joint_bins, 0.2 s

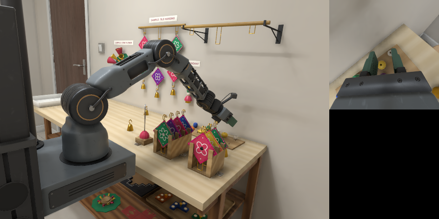R joints 9 53 78 81 -16 113, 735 -156 104, 70 -38 -60, -49 -87 -3, 36. Torso joints 448. Base. Camera -228 -604 410, 71 66 -25, 69 -72 5

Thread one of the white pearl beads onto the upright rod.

136 146 103 141 142 101 97 128 128 128 128
